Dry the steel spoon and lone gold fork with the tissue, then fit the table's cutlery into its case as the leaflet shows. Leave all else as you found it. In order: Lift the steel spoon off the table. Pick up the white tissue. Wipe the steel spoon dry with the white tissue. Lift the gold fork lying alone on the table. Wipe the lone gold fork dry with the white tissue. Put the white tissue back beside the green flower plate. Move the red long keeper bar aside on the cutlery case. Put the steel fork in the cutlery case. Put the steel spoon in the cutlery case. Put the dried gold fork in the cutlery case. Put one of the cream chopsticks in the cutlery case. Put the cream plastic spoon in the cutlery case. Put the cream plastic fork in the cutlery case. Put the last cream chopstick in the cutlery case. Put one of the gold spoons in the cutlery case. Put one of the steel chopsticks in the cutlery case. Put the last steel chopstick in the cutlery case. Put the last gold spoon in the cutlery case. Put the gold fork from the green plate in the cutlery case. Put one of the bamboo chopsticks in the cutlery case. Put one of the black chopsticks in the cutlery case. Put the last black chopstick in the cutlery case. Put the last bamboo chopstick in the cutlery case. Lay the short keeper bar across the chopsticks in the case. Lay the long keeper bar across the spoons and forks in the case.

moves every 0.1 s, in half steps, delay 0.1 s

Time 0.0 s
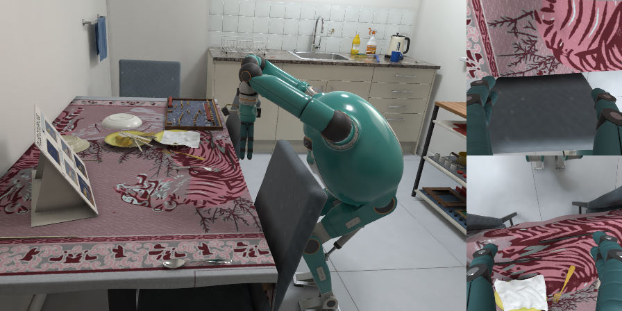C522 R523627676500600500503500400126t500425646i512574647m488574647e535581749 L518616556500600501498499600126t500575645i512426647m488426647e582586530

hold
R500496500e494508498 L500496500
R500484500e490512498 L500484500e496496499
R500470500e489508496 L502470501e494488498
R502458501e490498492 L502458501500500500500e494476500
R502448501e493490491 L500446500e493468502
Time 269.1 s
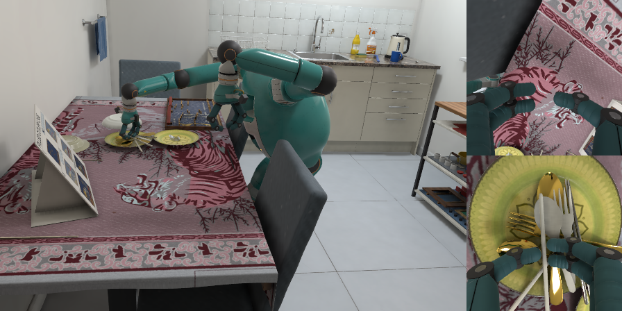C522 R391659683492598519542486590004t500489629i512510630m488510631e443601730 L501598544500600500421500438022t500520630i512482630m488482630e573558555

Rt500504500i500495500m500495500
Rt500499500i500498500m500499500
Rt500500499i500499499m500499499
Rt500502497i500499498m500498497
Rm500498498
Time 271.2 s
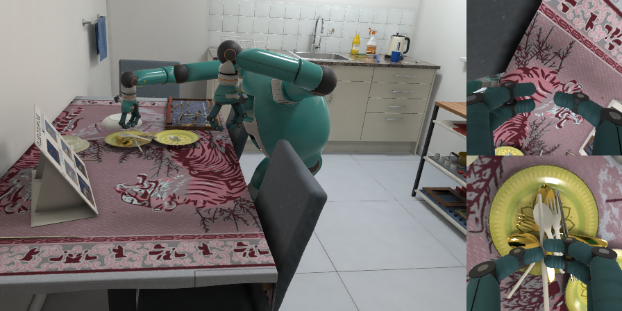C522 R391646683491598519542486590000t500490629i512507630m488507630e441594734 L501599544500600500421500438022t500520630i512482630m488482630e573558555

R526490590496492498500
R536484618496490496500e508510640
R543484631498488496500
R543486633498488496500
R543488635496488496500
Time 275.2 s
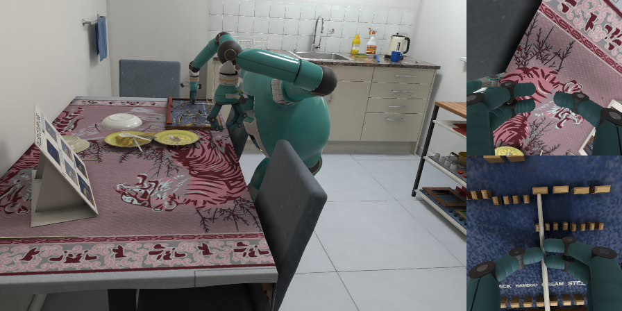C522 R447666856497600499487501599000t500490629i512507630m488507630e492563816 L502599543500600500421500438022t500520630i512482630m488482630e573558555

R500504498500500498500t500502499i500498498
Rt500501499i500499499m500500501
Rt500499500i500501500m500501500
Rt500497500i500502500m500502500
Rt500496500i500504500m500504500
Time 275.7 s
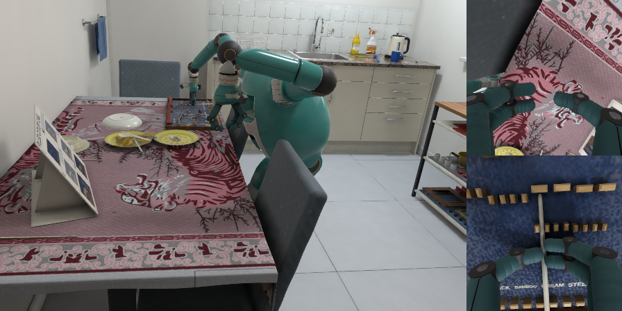C522 R447667856499600499487501599000t500490629i512507631m488508630e491564816 L501598544500600500421500438022t500520630i512482630m488482630e573558555

Rt500495500i500505500m500505500
Rt500497500i500505500m500504500
hold
hold
R500496502t500500501m500501501
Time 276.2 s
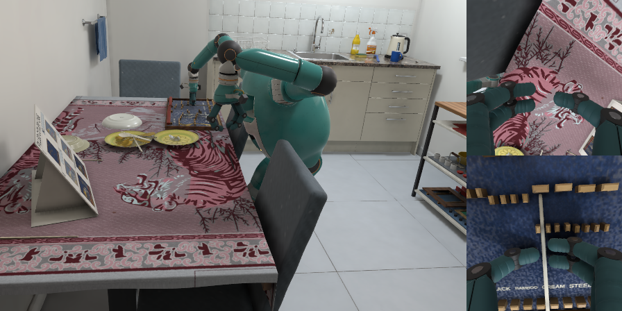C522 R447667855499600499487501599011t500485629i512513631m488513630e491564816 L501598544500600500421500438022t500520630i512482630m488482630e573558555

R500492502
hold
hold
hold
hold
R498474498
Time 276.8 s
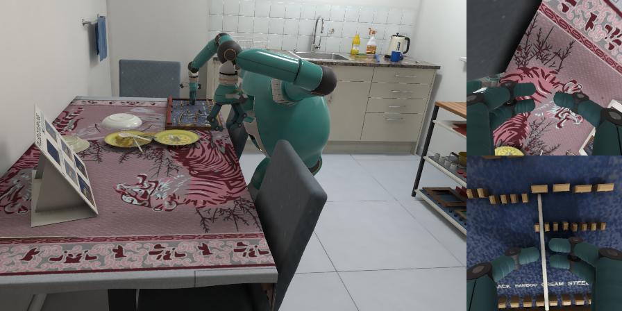C522 R447666856499600499487501599012t500485630i512514631m488514631e491563816 L501598544500600500421500438022t500520630i512482630m488482630e573558555

R495448488
R482436449504502502500
R467442402506504502500t500497500i500503500m500503500
R457452377508506499500
R455462369508508499500e513472491
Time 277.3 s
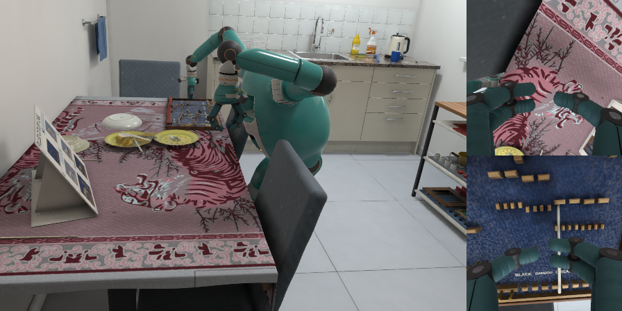C522 R444654845499600501489498599012t500485630i512514631m488514631e497553814 L501598544500600500421500438022t500520630i512482630m488482630e573558555

R453470365508508499500
R453476365508506501500
R457488365508508499500
R457496363506508500500
R455500363506508502500
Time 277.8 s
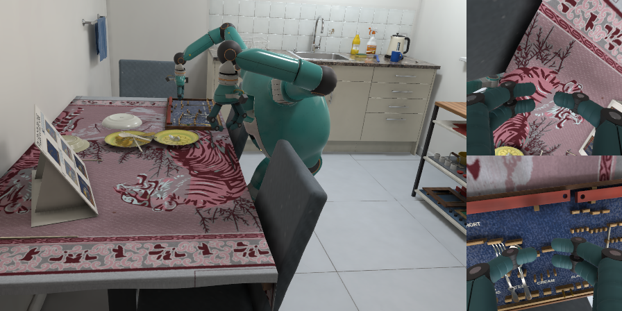C522 R431646806500599511495489599017t500482630i512517631m488516631e493554812 L501598544500600500421500438022t500520630i512482630m488482630e573558555

R455500363508508501500
R455502363508508501500
R457502363508508499500e405606466
R457502363508508499500e400600443
R456502361508508501500e396590417
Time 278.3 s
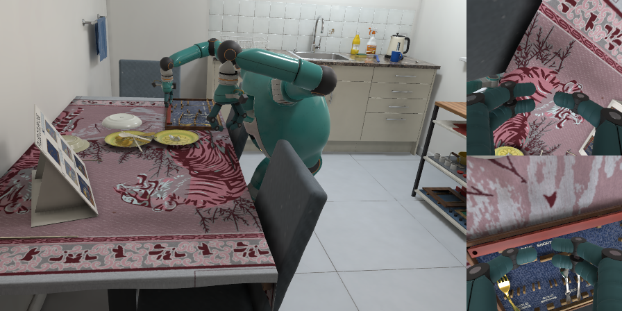C522 R420646773500598518501482598017t500482630i512517631m488517631e476574810 L501598544500600500421500438022t500520630i512482630m488482630e573558555

R457504363510508501500e401576399
R458504363510506501500e410556386
R458504361508506499500e419528375
R458504361508506501500e429502365
R458508363510504501500e442486356
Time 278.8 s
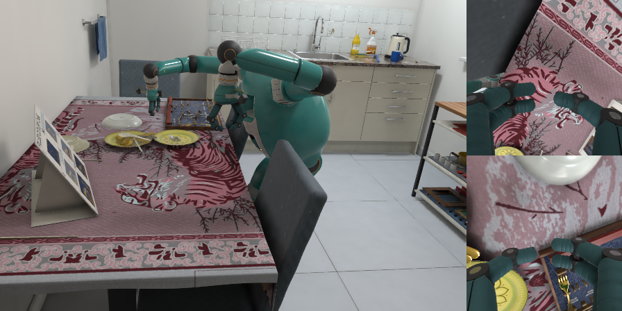C522 R408646737501596527507473596017t500482630i512517631m488517631e451591782 L501598544500600500421500438022t500520630i512482630m488482630e573558555

R459514365510504501500e455492347
R459518372508504501500e474504347
R464522382508504501500
R469518400506504504500
R474520418504504504500
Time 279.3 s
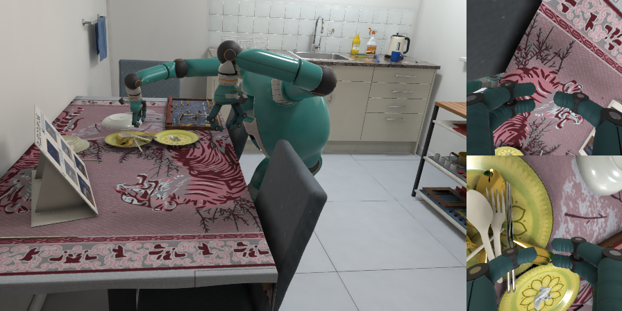C522 R396650699502593536513464592017t500482630i512517631m488517631e441591733 L501598544500600500421500438022t500520630i512482630m488482630e573558555

R477518433504502502500
R485512451
R492508468502500502500
hold
hold
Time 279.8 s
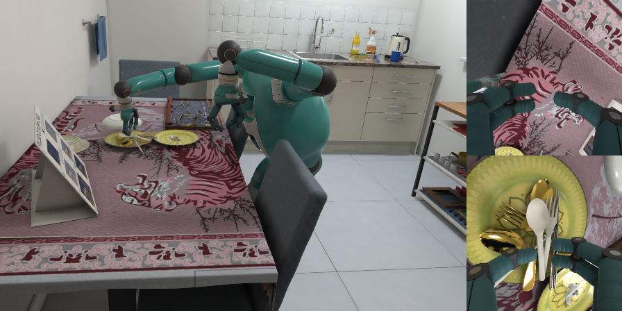C522 R392652685502592539515461591017t500482630i512517631m488517631e447592711 L501598544500600500421500438022t500520630i512482630m488482630e573558555

hold
R498502500
hold
hold
R498510504500500496500
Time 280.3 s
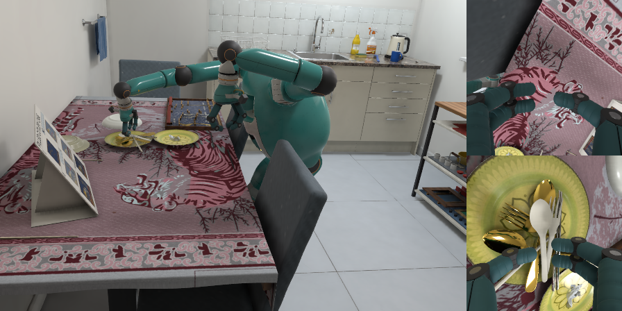C522 R391653685501592539515461591017t500482630i512517631m488517631e447592711 L501598544500600500421500438022t500520630i512482630m488482630e573558555

R499520508500500494500
R500522506
R500516506
R500510504
hold
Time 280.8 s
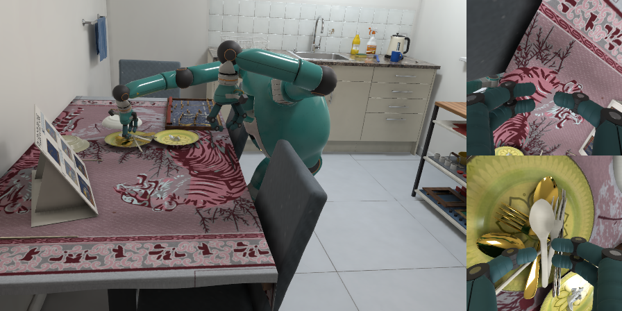C522 R391657687504592539514461591017t500482630i512517631m488517631e449595708 L501598544500600500421500438022t500520630i512482630m488482630e573558555

hold
hold
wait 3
R500500498
hold
hold
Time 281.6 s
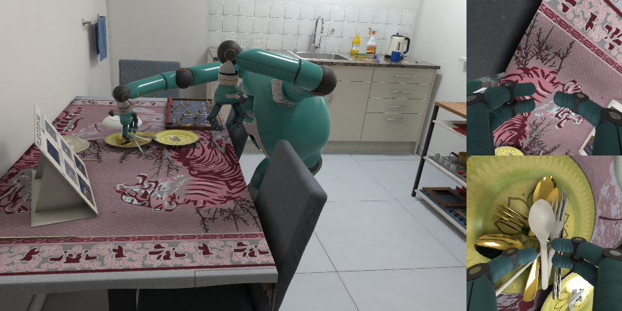C522 R391657686504592538514461591017t500482630i512517631m488517631e449595708 L501598544500600500421500438022t500520630i512482630m488482630e573558555

hold
hold
R500502502
R500504504
R500506504
R500508502
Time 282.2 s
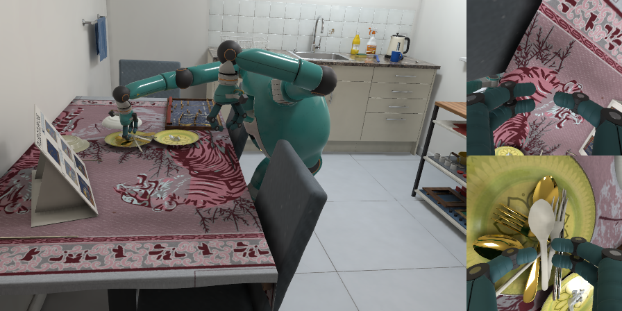C522 R391658687504592539514461591017t500482630i512517631m488517631e449595709 L501598544500600500421500438022t500520630i512482630m488482630e573558555

R500508502
R500506502
R500504502
R500504502
hold
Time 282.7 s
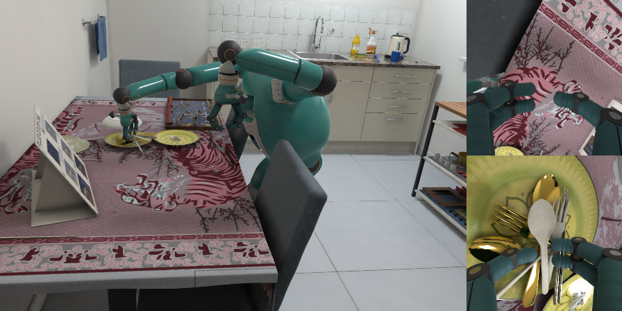C522 R391659687504592539514461591017t500482630i512517631m488517631e448596709 L501598544500600500421500438022t500520630i512482630m488482630e573558555

hold
hold
R500500500498500500500
Rt500506500i500496500m500495500
Ri500495500
Rt500506500i500495500m500495500
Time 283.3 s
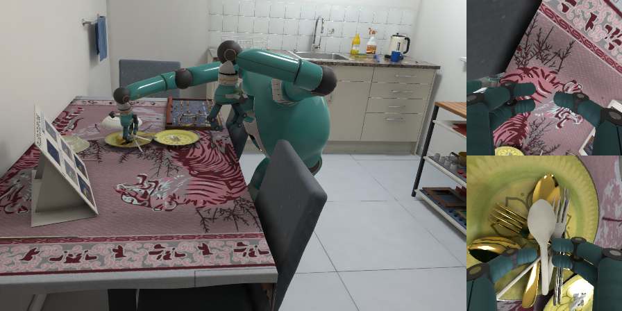C522 R391659688504592538514462591016t500483630i512516631m488516631e448596711 L501598544500600500421500438022t500520630i512482630m488482630e573558555

Rt500504500i500495500m500495500
Rt500503500i500495500m500495500
Rt500501500i500495500m500495500
Rt500500499i500499499m500498499
Rt500502498i500499499m500498498
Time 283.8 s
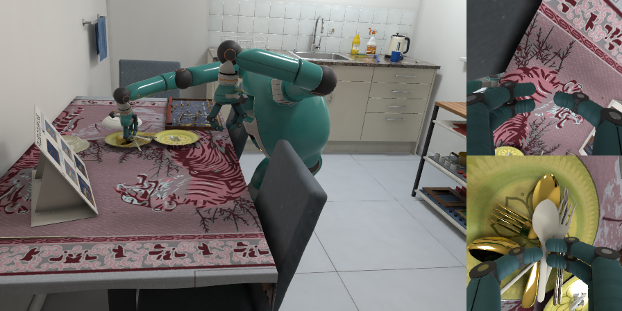C522 R391659687504593538514462591003t500490630i512509631m488509632e448596711 L501598544500600500421500438022t500520630i512482630m488482630e573558555

hold
R500498500t500504498i500498499m500497498
R500494500t500503499
R500486500
R500480500m500496498
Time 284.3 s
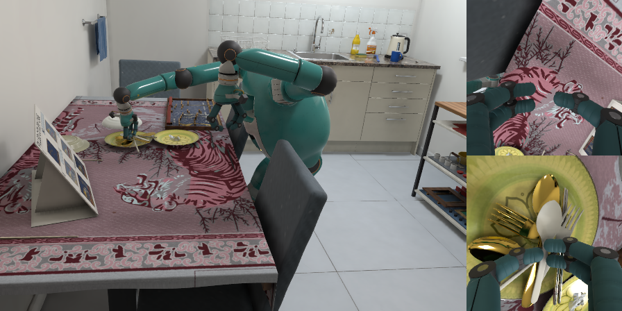C522 R391659687504593538514462591001t500491629i512507630m488509631e448596711 L501598544500600500421500438022t500520630i512482630m488482630e573558555

R500470500
R498460500
R498456500
R500458500
R500472500
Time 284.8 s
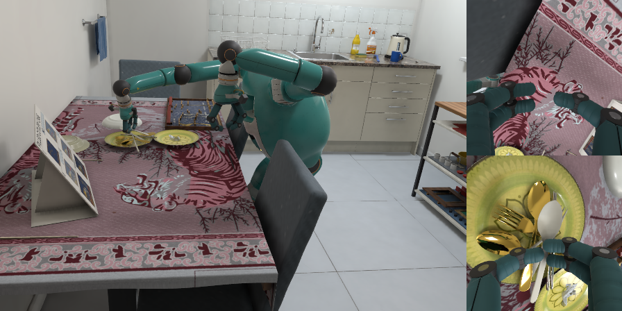C522 R391649688504593538514462591000t500491629i512507629m488510632e445590714 L501598544500600500421500438022t500520630i512482630m488482630e573558555

hold
Rt500501500m500495497
hold
R500502504
R501502518498496500500
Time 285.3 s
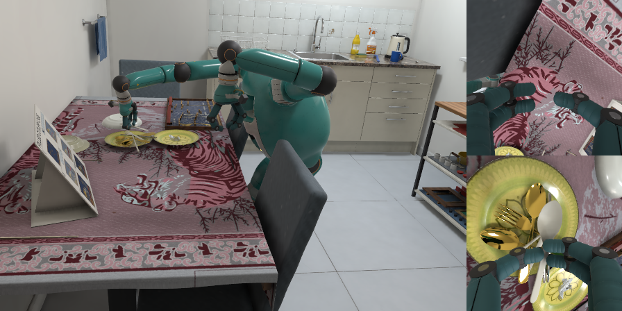C522 R391647687504592538514462591000t500491629i512507629m488510632e445589715 L501598544500600500421500438022t500520630i512482630m488482630e573558555

R504504536494494500500
R508504562490490501500
R511506579488486503500
R513504595486482503500
R517502607486480503500
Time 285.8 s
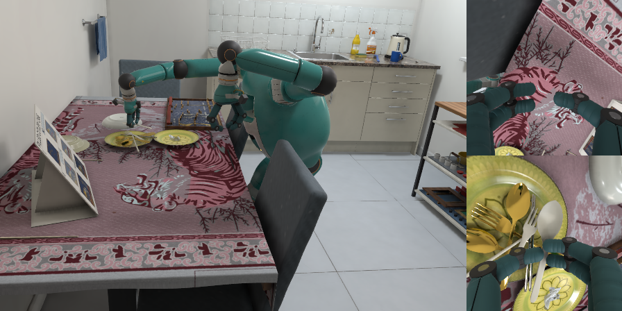C522 R393648700500594533507467594000t500491629i512506629m488509632e440590738 L501598544500600500421500438022t500520630i512482630m488482630e573558555

R518514611486478503500
R517540601488480503500i500499500m500494496
R514556581490484503500
R510560557492488503500
R507550538496492502500
